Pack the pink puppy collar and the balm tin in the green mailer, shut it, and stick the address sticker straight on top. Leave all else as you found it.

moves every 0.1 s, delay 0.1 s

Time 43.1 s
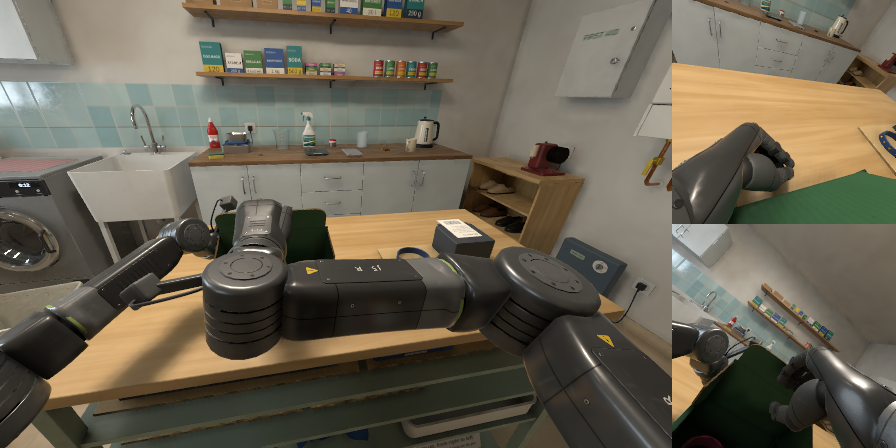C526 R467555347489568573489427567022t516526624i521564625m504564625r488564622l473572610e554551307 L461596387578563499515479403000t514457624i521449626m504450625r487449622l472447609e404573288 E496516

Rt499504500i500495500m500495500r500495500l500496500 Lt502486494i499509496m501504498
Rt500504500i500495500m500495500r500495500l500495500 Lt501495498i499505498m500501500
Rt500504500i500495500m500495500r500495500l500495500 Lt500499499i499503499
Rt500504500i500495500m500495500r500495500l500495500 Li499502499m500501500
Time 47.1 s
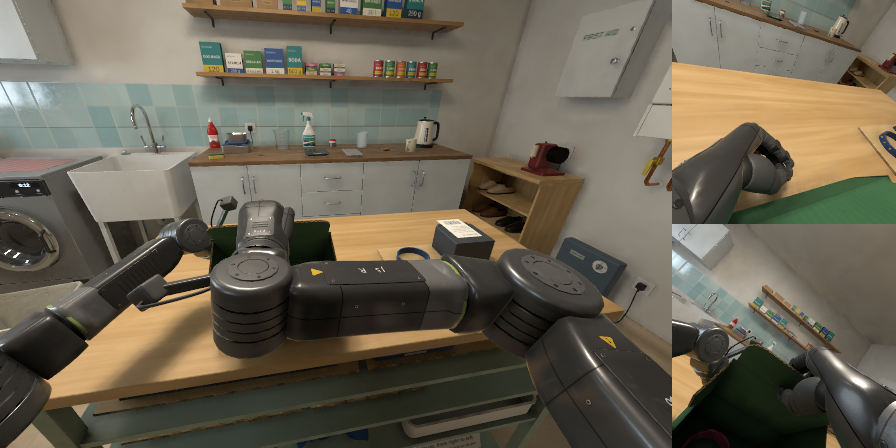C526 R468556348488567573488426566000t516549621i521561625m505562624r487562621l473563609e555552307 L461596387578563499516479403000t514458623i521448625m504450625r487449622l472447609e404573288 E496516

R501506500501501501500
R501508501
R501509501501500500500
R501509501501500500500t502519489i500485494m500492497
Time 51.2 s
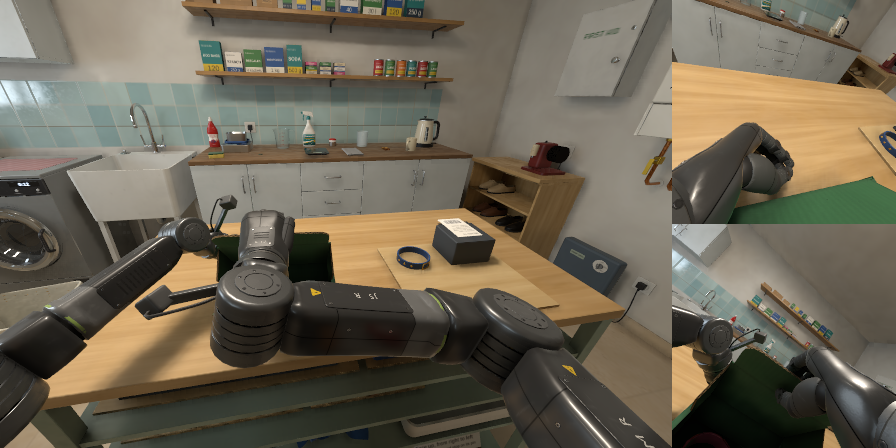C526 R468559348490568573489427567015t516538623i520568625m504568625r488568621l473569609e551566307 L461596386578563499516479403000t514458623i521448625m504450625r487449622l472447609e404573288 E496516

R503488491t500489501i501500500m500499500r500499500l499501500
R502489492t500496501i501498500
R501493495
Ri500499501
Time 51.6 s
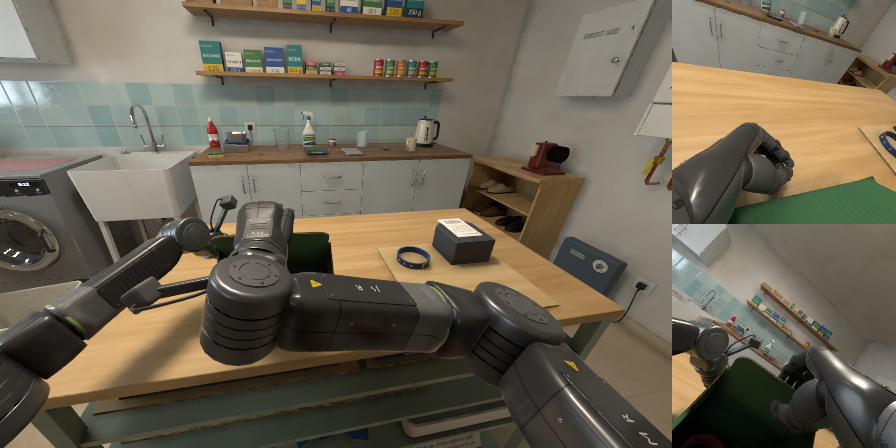C526 R468555346490568573489427567026t515526624i521568625m504567625r488568621l472570609e550564307 L461596386578563499516479403000t514458623i521448625m504450625r487449622l472447609e404573288 E496516

hold
hold
R500499499500502501500t500502500i500497500m500498501r499498500l500497500
R499499500500504501500t500505500i500494499m500496500r499496500l500495500
Ri500494499m500495500l500495500
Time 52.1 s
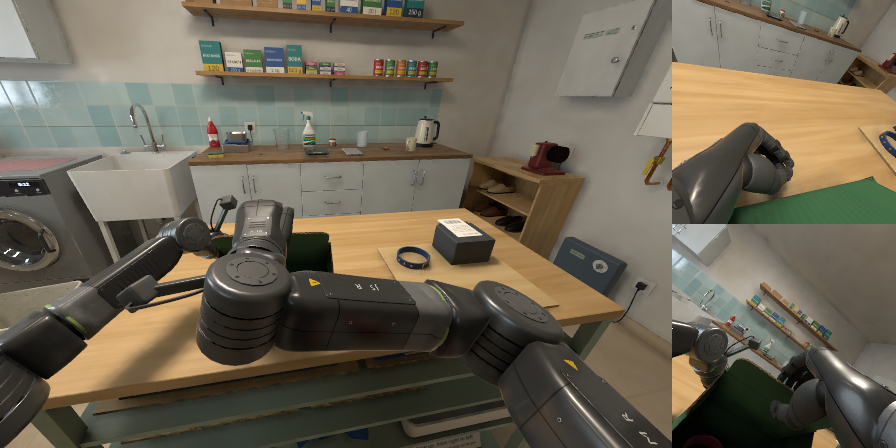C526 R468555346491568573491427567023t515527624i521566626m504566625r487566621l472568609e548564307 L462596386578563499516479403000t514458623i521448625m504450625r487449622l472447609e404573288 E496516

R501499499501501500500t500504500i500495500m500495500r500496500l500495500
R502501497505500500500t500504500i500496500m500495500r500496500l500495500e504500500 L504498496500501500500
R502503495510500501500t500504500i500496500m500495500r500496500l500495500e506502500 L507498494500503500500
R502505494515500502500t500504500i500495500m500495500r500496500l500495500 L507499493500503500500
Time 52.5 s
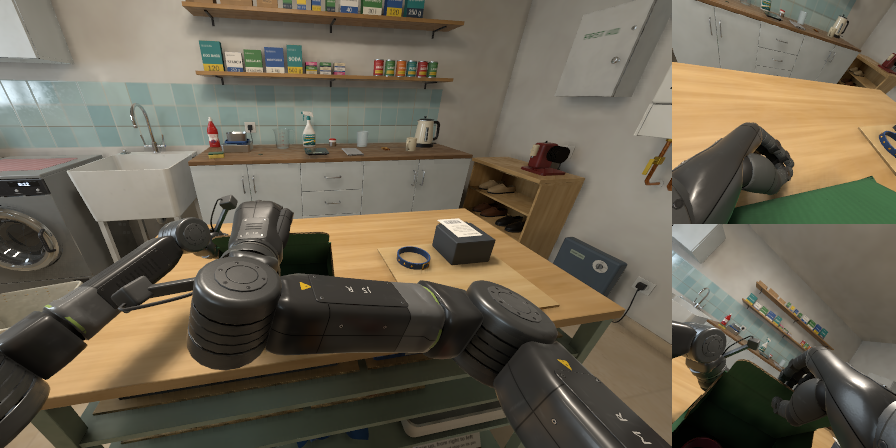C526 R468555346492564576492423564011t515533624i521559625m504560625r487561621l472561609e549564307 L462596386578563498514479403000t514458623i521448625m504450625r487449622l472447609e404573288 E496516

R502507494517500502500t500504500i500495500m500495500r500496500l500494500 L506500493500503500500
R502507494518500502500t500504500i500495500m500495500r500496500l501500500 L504499496
R501508494518500502500t500504500i500495500m500495500r500496500
R501509495519500502500t500501500i500499500m500499500r500494500l501499500e502507500
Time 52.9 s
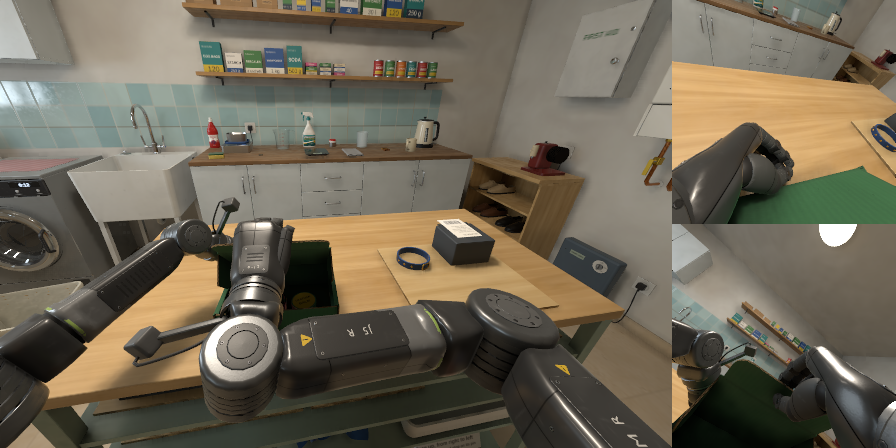C526 R468558344491542590495409542001t515537624i521554626m504554626r487556621l472558610e551569307 L464596384578563496511479403000t514458623i521448625m504450625r487449622l472447609e403574288 E496516

R501509497518500502500t501511496i499494497m501497498r500493500l500498499e501506500
R501510499517500502500t503523490i499488494m501495496r501497499l500497499
R501513501515500502500t504530486i499485493m501493496r501494498l500497499e500517497 Li500503499
R502514502511500502500t504528486m500493496e500521496
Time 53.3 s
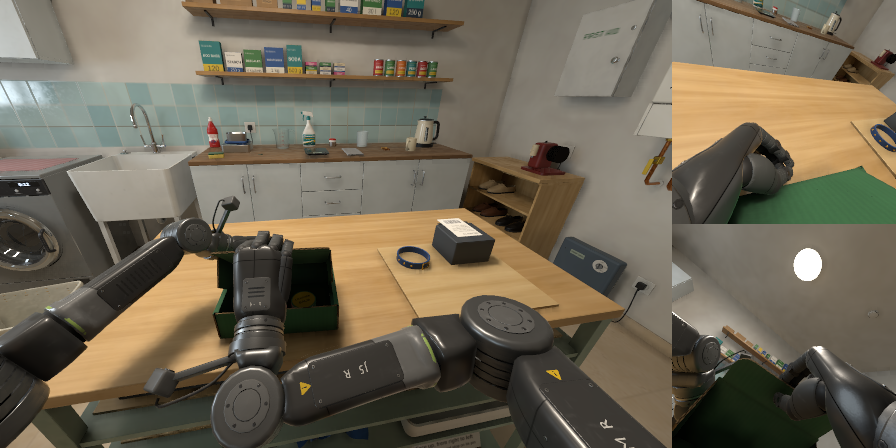C526 R468561343489514598497401514000t515540624i523553625m505553625r487554622l472559609e552573306 L464596384578563496511479403000t515457623i521448626m504450625r487449622l472447609e404573288 E496516

R502515504507501502500t503526487r501494497e500520496
R501516506504501501500m500492496r502492497l500496499e500518496
R501516508t503524488i495484492r502492496e501516497
R501512509t503525488i495485493m501492496r501494497l501497499e501511498 Lt500501500
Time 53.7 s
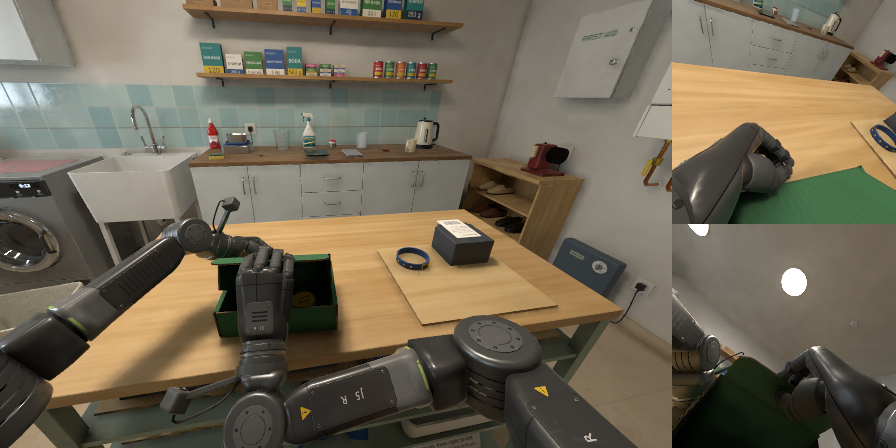C526 R468565343489506599499400506000t516542622i525554625m504554625r487554623l472559609e552580306 L464596385578563496511479403000t515454622i522446626m504449626r487449622l472447609e404574289 E496516

R502508509 Li500504499m500502499
hold
hold
R501502506
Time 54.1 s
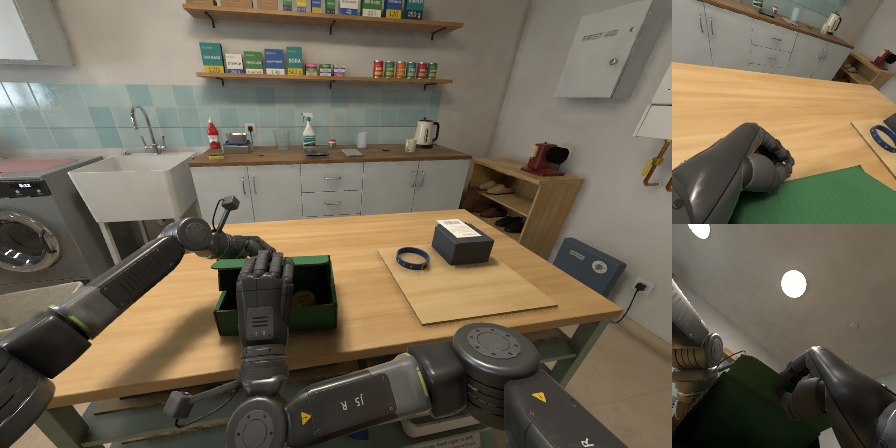C526 R468566342489505599498400505000t515544622i522555626m505555625r486556623l472559609e552581305 L464596385578563495511479403000t516454622i523446627m504449626r487449622l472447609e404573289 E496516

R500498504499502501500l501497499
R500495506502502501500
R499493508506502501500e497504499 Lt499502500
R500493510510501502500e498510497
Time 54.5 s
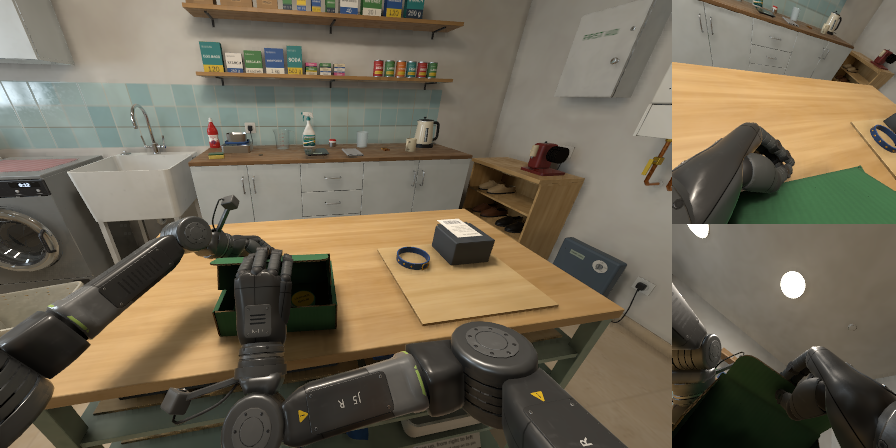C526 R467563343490499600499400499000t515543622i522555626m505555625r486556623l472561610e551581305 L464595384578563495511479403000t515455623i523446626m504449625r487449622l472447609e404573289 E496516

R500494512513501502500
R501495513513501502500
R501496510510501502500 L502501497
R502498506505501502500
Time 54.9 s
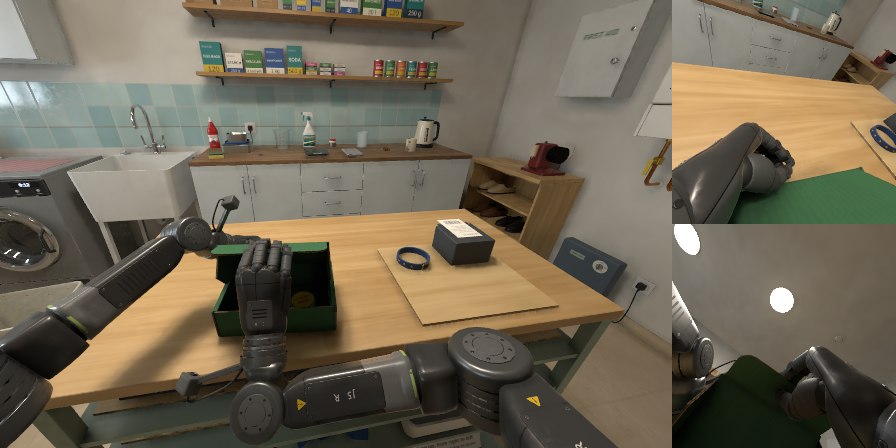C526 R467561347490484598500401484000t515543622i522555626m505555625r486556623l472561610e550582304 L464595384578563495511479403000t515455622i522447626m504449625r487449622l472447609e404573288 E496516

hold
hold
R501502501502501501500
R501506499503501502500
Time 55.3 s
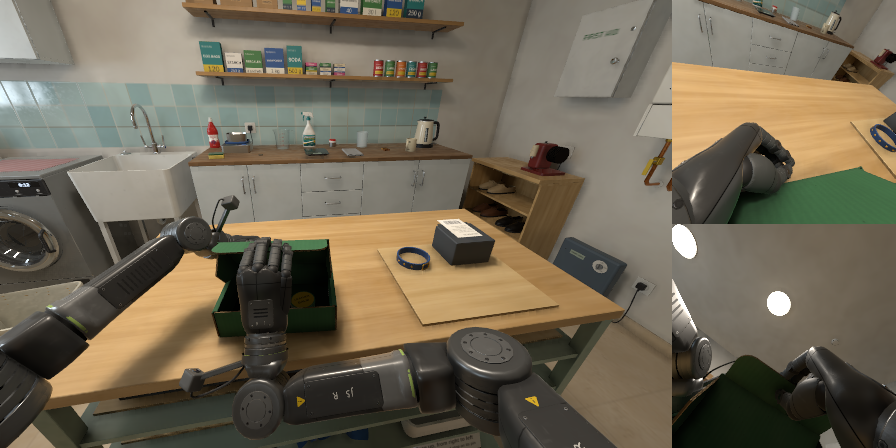C526 R467561347491482598500402482000t515543622i522555626m505555625r486556623l472561610e550582304 L464595384578563495511479403000t515455622i522447626m504450625r487449622l472447609e404573288 E496516

R500508499
R500509500499502501500
R500510502495502500500
R500510504492501500500 Lt499502500
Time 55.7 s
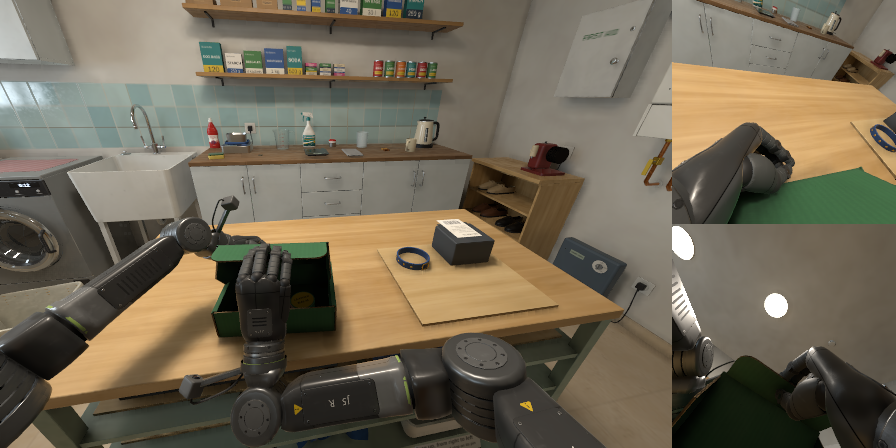C526 R466564346492482598501402482000t515544622i522555626m505556626r486556623l472559609e548585303 L464596384578563495511479403000t515455622i522447626m504450625r487449622l472447609e404573289 E496516

R501509505491500500500 Li499503499
R501508506491500500500
Rt504524488r501494498
R501505505 Lt499502500i500503499
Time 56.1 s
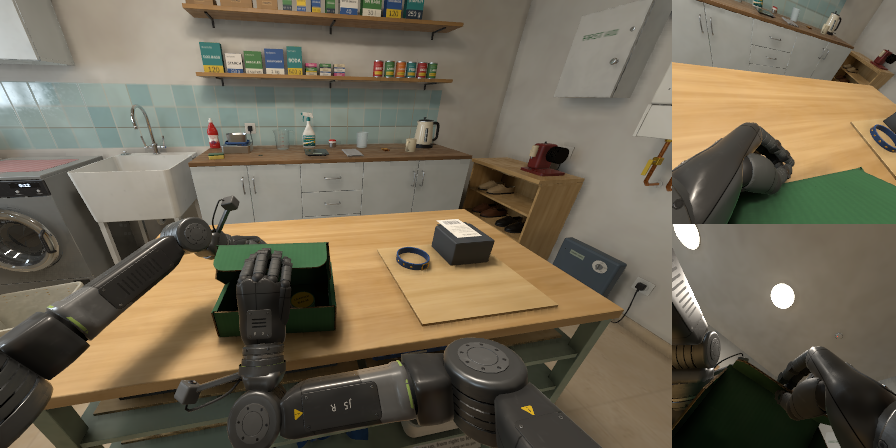C526 R466567346491491599501400491000t515542623i522555626m505555625r487555622l473557608e549586303 L464596385578563495511479403000t515455622i522446626m504450625r487449622l472447609e404573289 E496516

hold
hold
hold
R500503504493501499500e500497501
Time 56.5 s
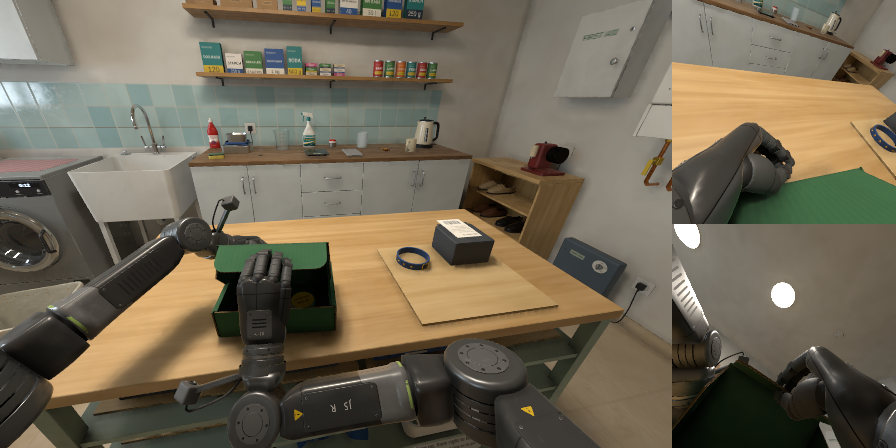C526 R466567346492492599501400492000t515542623i522555626m505556625r486555622l473557608e549586303 L464596385578563495511479403000t515455622i523447626m504450625r487449622l472447609e404573289 E496516

R500503503489501499500t503520491i498487495m500493497r501496499
R501506503485500499500t501507497i499496498m500497499r500499500
R501509503482500498500t500499500i500501500m501500500r500501500l500501500
R501512505483501498500m500500499l500502500
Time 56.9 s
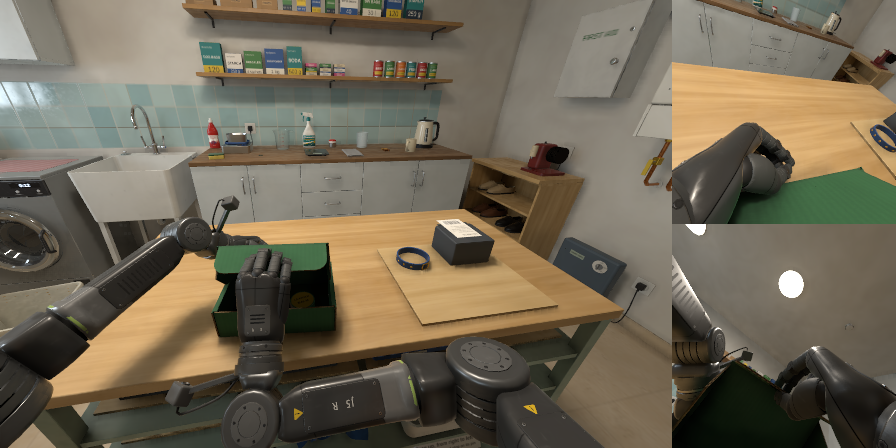C526 R466568346492508599499400508004t515540623i522558626m505559626r486557623l473557608e550586303 L464596385578563495511479403000t515455622i523446626m504450625r487449622l472447609e404573289 E496516

R500514506485501499500t500500499i500500499m500499499r500501499l500503500
R500514507484500499500t500502499i500499499m500498499r500501499l500503500e500502499 Lt499503500
R501514508483500498500t500500499i500502499m500499499r501503498l500506500e501500500
R501513508485500498500t500497498i499504498m500500498r500509498l500509501
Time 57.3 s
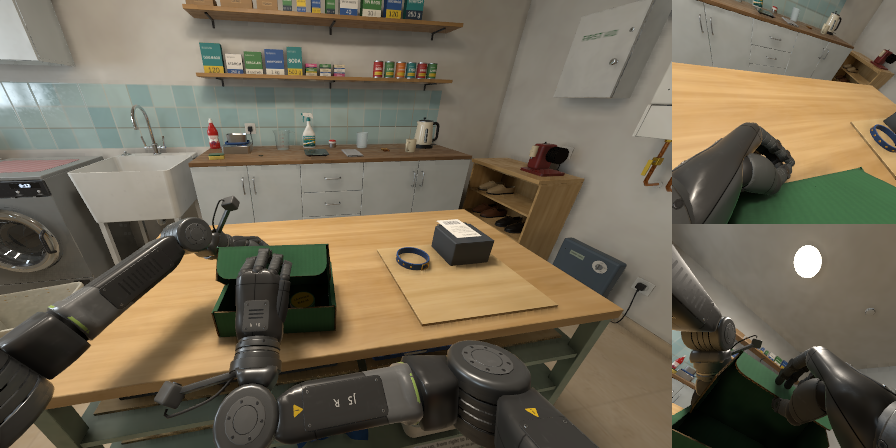C526 R466572346492527596498404527022t515529625i523566627m504569627r486561622l473561608e549587303 L464596385578563495511479403000t515454621i523446626m504450625r487449622l472447609e404574289 E496516

R501512507488500499500t500498499r501508499
Ri498502499r501504500
Rr501500500
R502501502i499498500
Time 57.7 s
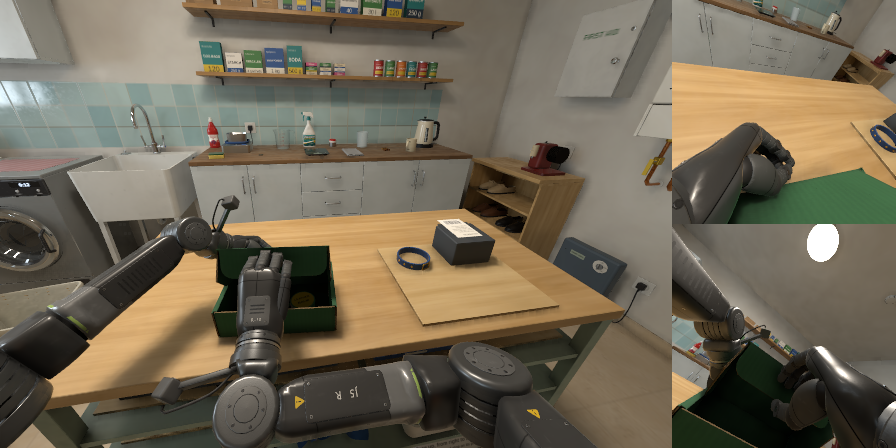C526 R466575347492535593497406535025t515527624i521568625m504567625r487568622l473568609e550587302 L464595384578563495511479403000t515455621i523447626m504450625r487449622l472447609e404573288 E496516

Rr500499500
Ri500498500
hold
R502501501497501499500t500496500i500502500m500504500r500504500l500505500
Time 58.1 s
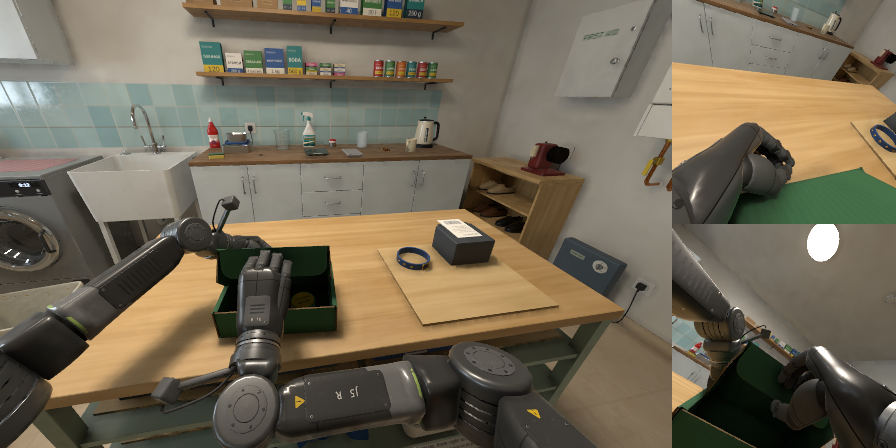C526 R466575347492536593497407536025t515527624i521568625m504567625r487567622l473569609e550587302 L464596384578563495511479403000t515455621i523447626m504450625r487449622l472447609e404573288 E496516

R502498493493501499500t500490500i500509500m500510500r500510500l500510500
R503494485489500499500t500485500i500516500m500514500r500514500l500512500
R502487483485500499500t501483500i500522499m500516500r500516500l500516499
R502482485483501499500t501486500i500518500m500514501r500513500l500511500e489489503
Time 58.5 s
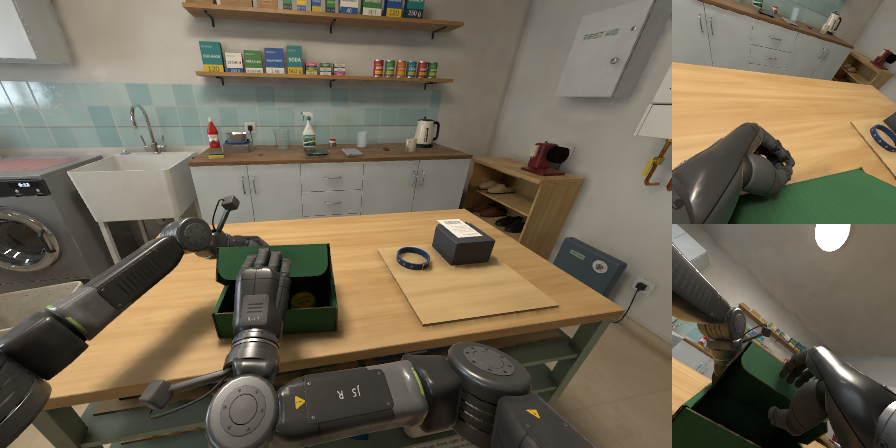C526 R467573341493549587496413548055t515512624i521585625m504581625r487582622l473583610e548587302 L464596384578563495511479403000t515457622i522448626m504450625r487449622l472447609e404573288 E496516

R502478489483500498500t500492500i500506500m500512500
R501475492483500498500i500498501m500504500 Lt499499501
R501473499484500499500l500502499e488476504
R500472505484500499500m500498500e492466506
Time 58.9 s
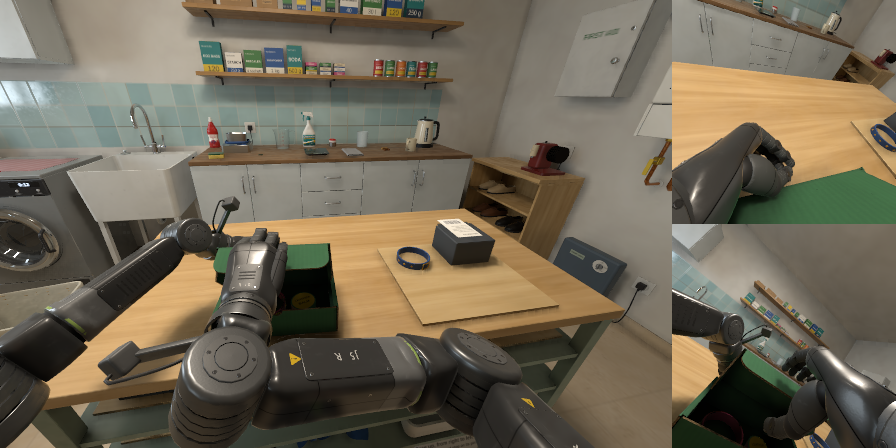C526 R467564338494569572494428569071t515504624i521590625m504591625r487590622l473589609e542579304 L464596384578563495511479403000t515457623i522448626m504450625r487449622l472447609e404574288 E496516

R500471511484500498500e495460506
R500472514484500498500e498458504 Lt500499499i499502499
R500476513487500499500e500462502
R501480509490500500500e501470501
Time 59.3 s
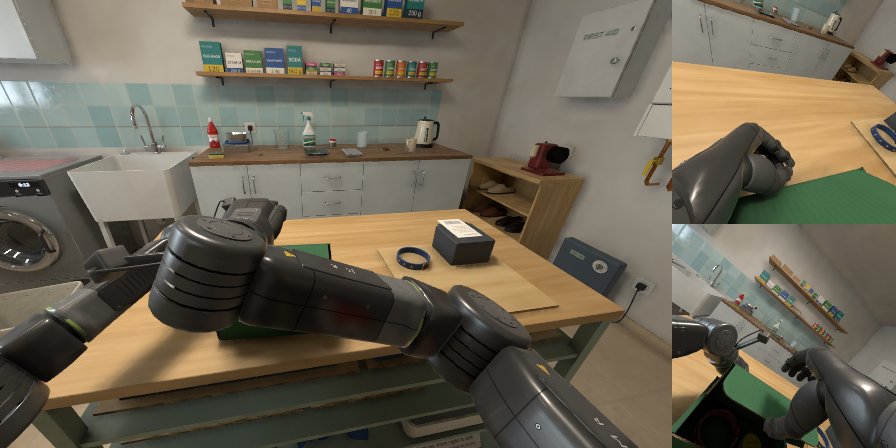C526 R466553344497585553492447585070t515504624i521589626m504589625r487590622l472591608e541561306 L464596384578563496511479403000t515457622i522448626m504450625r487449622l472447609e404573288 E496516

R501489505e501484500
R501495501498500501500
hold
Li500503500
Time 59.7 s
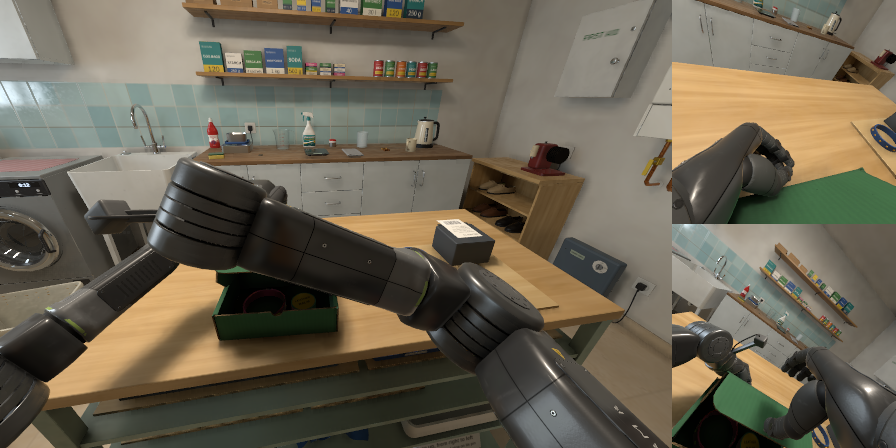C526 R466551344496587549493450587070t515504624i521589626m504589625r487590622l472591608e541557306 L464596384578563495511479403000t515457622i522448626m504450625r487449622l472447609e403574288 E496516

Lt500498500
hold
R501504503498499499500e503500501
R501513510492499499500e504497501
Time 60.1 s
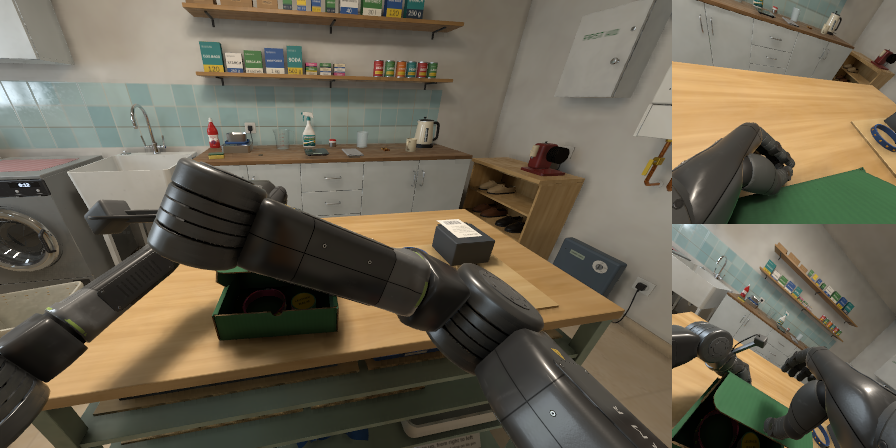C526 R466551345496587548492451587070t515504624i521589626m504589625r487590622l472591608e541556306 L464596384578563495511479403000t515457623i522448626m504450625r487449622l472447609e403574288 E496516

R501519515487500499500e504495500
R501520515486499499500e503494500
R501520511487499499500e503494500 Li499503499
R501518506489500499500e503494500
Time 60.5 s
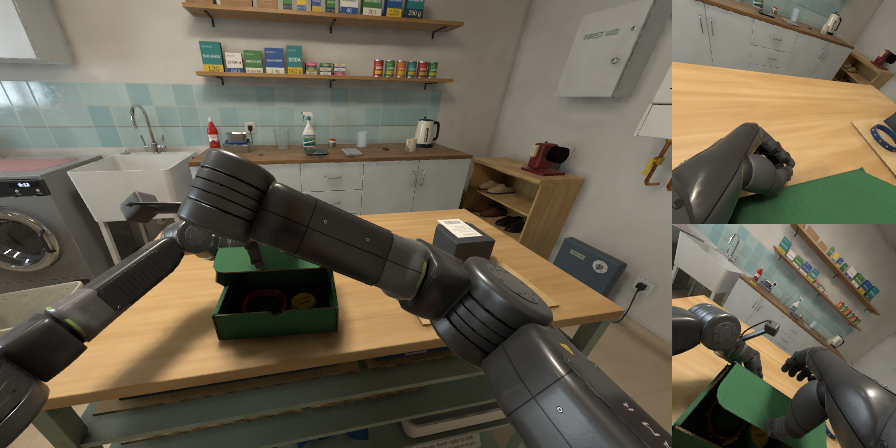C526 R466561351498595530490470595070t515504624i521589626m504589625r487590622l472591608e543554306 L464596384578563495511479403000t515457623i522448626m504450625r487449622l472447609e403574288 E496516

R501515502491500499500e501496500
R501514501492500500500e500499500
R501511500494500500500e500499500
hold
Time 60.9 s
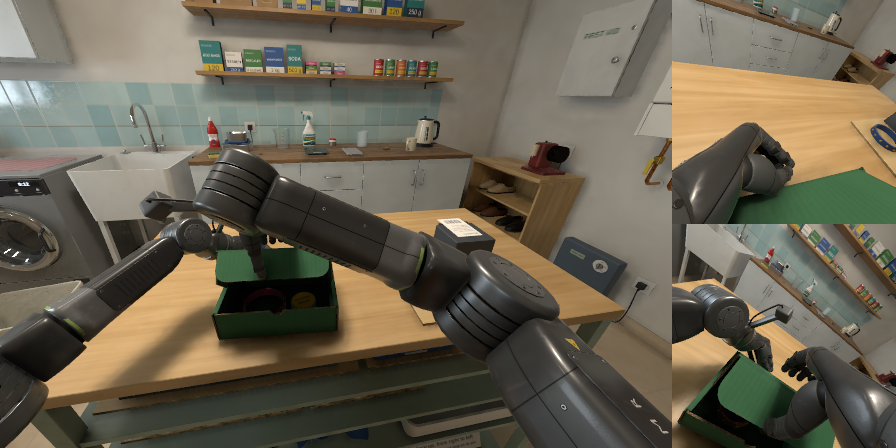C526 R466567351499598518490482598070t515504624i521589626m504589625r487590622l472591608e543552306 L464596384578563496511479403000t515457623i522448626m504450625r487449622l472447609e403573288 E496516

Rt501500500
hold
hold
R501505501499500500500
R501511502497500500500
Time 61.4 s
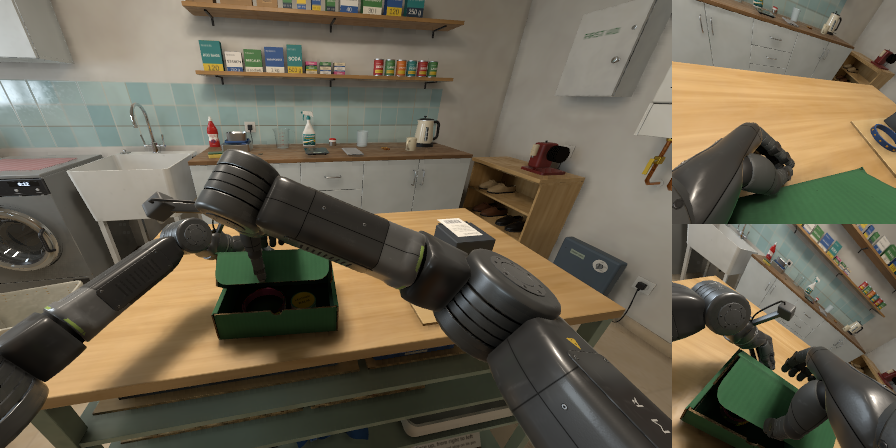C526 R466568351499599517490483598071t515504624i521589626m504589625r487590622l472591608e543552306 L464596384578563496511479403000t515457623i522448626m504450625r487449622l472447609e403573288 E496516

R501513502497500500500
R501513503497500500500t500502500
R501513503497500499500e499503500
R501512503498500499500
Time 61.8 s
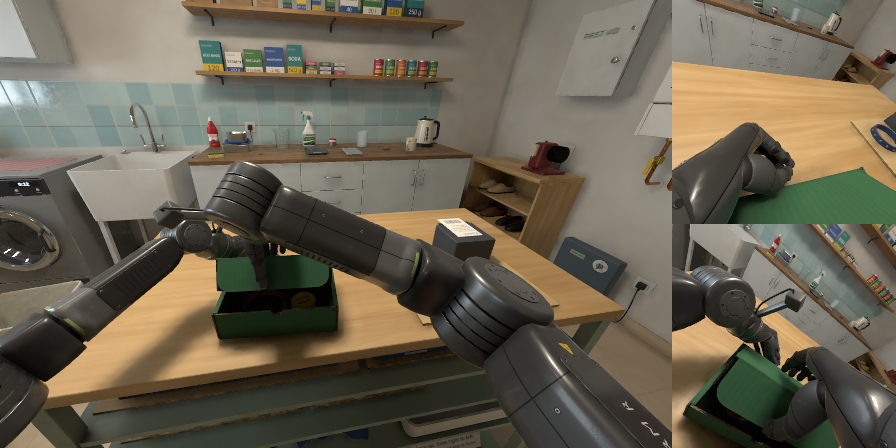C526 R466574352500599511490489599071t515503624i521589626m504589625r487590622l472591608e543555306 L464596384578563496511479403000t515457623i522448626m504450625r487449622l472447609e403573288 E496516

R500511504t500503501e501500500
R500512505e503500500
R501512504503500501500e504504501
R502513502504500501500t501505501e505508501
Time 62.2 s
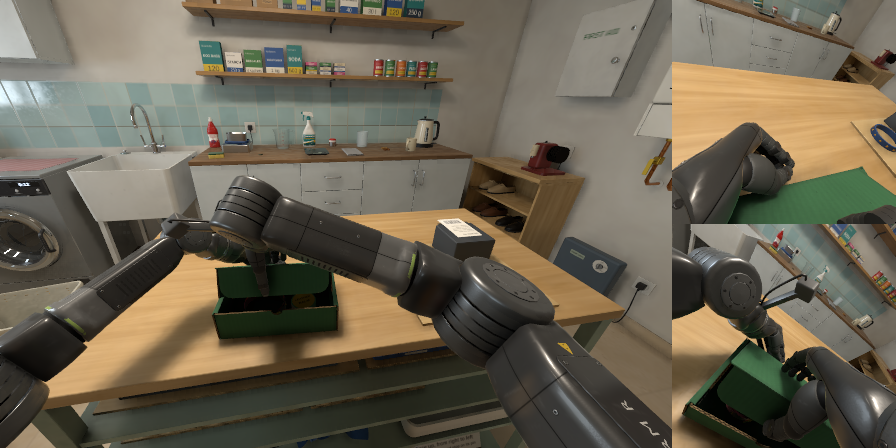C526 R466580354500599512490488599073t515501624i521589626m504589625r487590622l472591608e544555306 L464596384578563495511479403000t515457623i522448626m504450625r487449622l472447609e403574288 E496516

R502512498
R502512495t500507500i500498500m500498500r500496500l500496501
R502514494497500500500t500508500i500496500m500496500r500495500
R501514494494500499500t499507500
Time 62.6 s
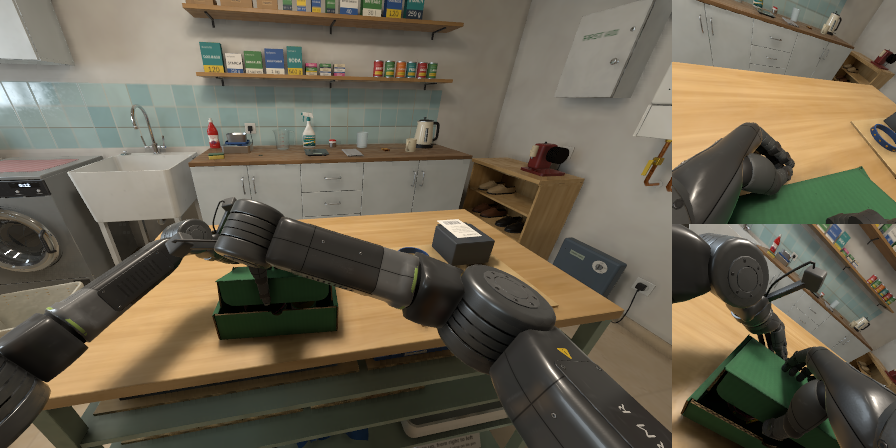C526 R466584354499599514490486598073t515502625i521590625m504591624r487586622l472588609e545559307 L464596384578563495511479403000t515457623i522448626m504450625r487449622l472447609e404574288 E496516

R501510496494500499500t500507500m500496501
Rt500509500l500499500
Rt500511500i500495500
Rt500512501i500494501m500494501 Li500502499
R501506498
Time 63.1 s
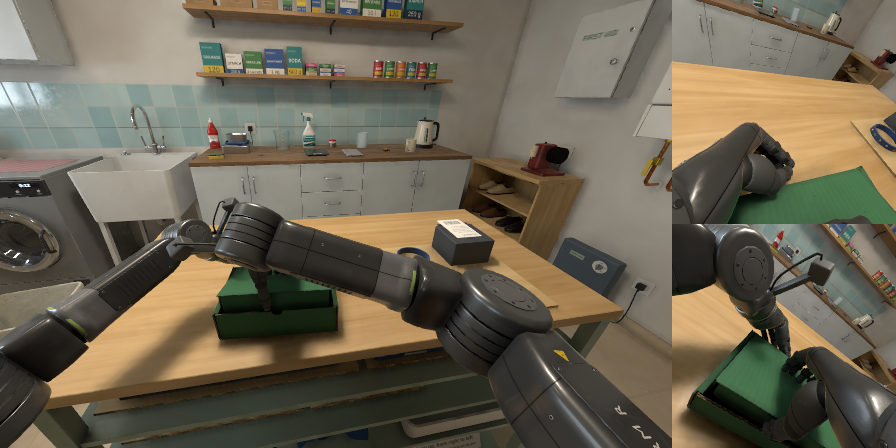C526 R466585353499599512490488599075t515502624i521590625m504592624r487585622l472586609e545559307 L464596384578563495511479403000t515457623i522448626m504450625r487449622l472447609e404574289 E496516

R502505495495500500500t500507501i500498501m500497501r500503500l500504499
R503505492493500500500t500498501i500504501m500503502r500510500l500510497
R503507490t500491500i500508500m500506501r500513500l500512496
R502507491t500492499i500507499m500505500r500511500
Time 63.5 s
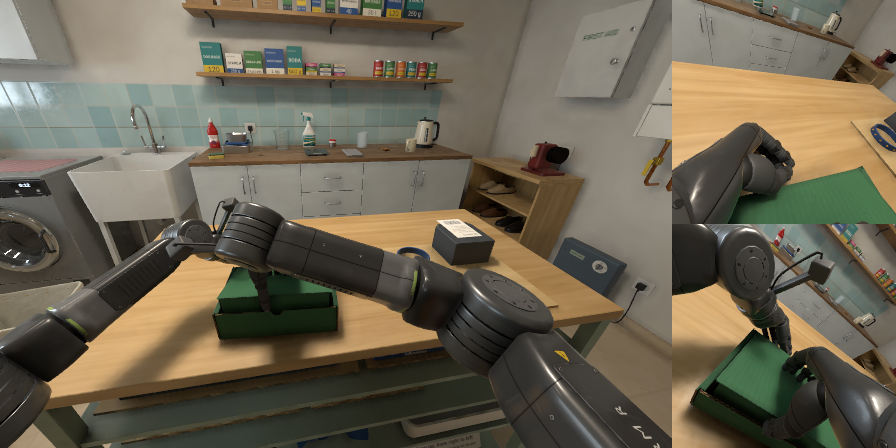C526 R466587350499600508490492599084t515498625i521597626m504599625r487595622l472596606e546560306 L464596384578563495511479403000t515457623i522448626m504450625r487449622l472447609e404574288 E496516

R502507492497501499500i500505499m500503500l500504498 Li499503499
R502508493
R501508495i500501500
R502504497m499495501 L501498500
